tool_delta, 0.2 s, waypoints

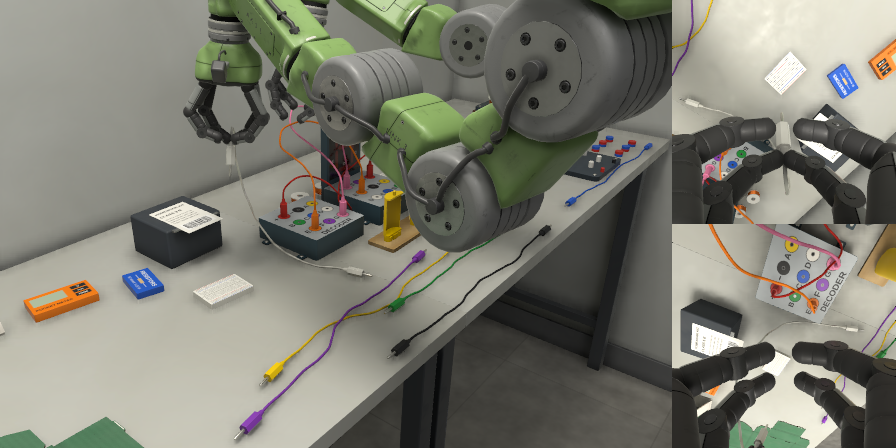R -69 308 1084, -15 98 -14, 95 10 -30, 11, tips 18 -14 131, 18 14 130, -18 16 147, -18 -16 146. L -161 305 922, -8 100 1, -100 -8 5, 12, tips 18 14 131, 18 -14 130, -18 -7 144, -18 7 144. Base. Camera 560, 0 43 90, 100 0 0

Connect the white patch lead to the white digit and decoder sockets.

R501500500500500500501t500500499i500500500m500500500r500499500 L499499500500500500501t500501499i500500500m500507497r500492496 B500500500
